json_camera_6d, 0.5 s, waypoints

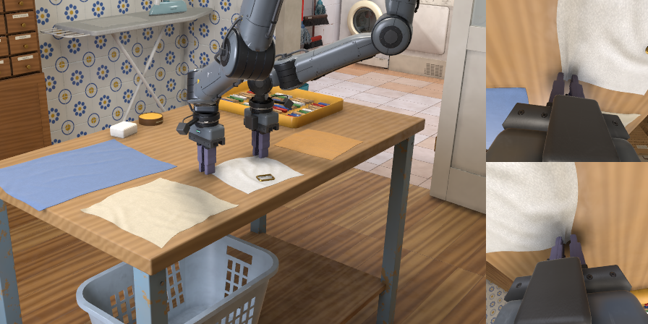R 49 -28 1808, -1 93 37, -65 -29 70, 15. L -95 16 1691, -1 93 37, 65 28 -70, 15. Base. Camera 644, 1 -93 -36
{"right": {"position": [0.049, -0.028, 1.808], "rotation": [-0.760, 0.231, -0.608, -0.650, -0.285, 0.704], "gripper": 0.015}, "left": {"position": [-0.095, 0.016, 1.691], "rotation": [0.760, -0.231, 0.608, 0.650, 0.283, -0.705], "gripper": 0.015}, "base": [0.000, 0.000, 0.000]}

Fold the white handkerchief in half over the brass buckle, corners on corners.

{"right": {"position": [0.052, -0.025, 1.806], "rotation": [-0.759, 0.233, -0.608, -0.651, -0.283, 0.704], "gripper": 0.006}, "left": {"position": [-0.093, 0.020, 1.689], "rotation": [0.760, -0.232, 0.607, 0.650, 0.285, -0.704], "gripper": 0.010}, "base": [0.000, 0.000, 0.000]}
